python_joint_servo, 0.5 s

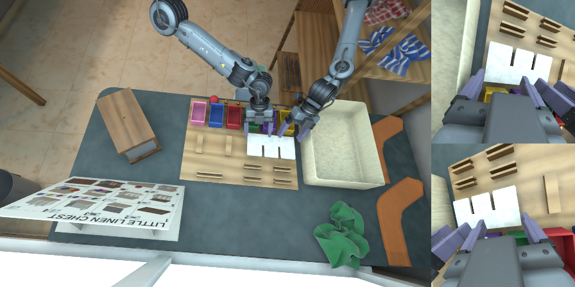R joints 21 -2 -84 75 -2 -60 77, 305 198 68, 35 28 -89, 24 -95 -21, 80. L joints -41 18 10 112 -27 -40 49, 271 326 68, 44 -9 -89, 24 -95 21, 80. Torso joints 579. Base. Camera 707 102 796, -38 -6 -92, -32 94 7
right.servo_j([0.363, -0.032, -1.470, 1.312, -0.030, -1.055, 1.345])
right.gripper.move(0.080)
left.servo_j([-0.710, 0.308, 0.169, 1.950, -0.476, -0.698, 0.861])
left.gripper.move(0.080)
torso.move(0.579)
base.move(0.000, 0.000, 0.000)

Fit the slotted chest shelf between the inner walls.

right.servo_j([0.362, -0.073, -1.489, 1.199, -0.013, -0.997, 1.335])
left.servo_j([-0.676, 0.293, 0.116, 1.870, -0.370, -0.680, 0.769])
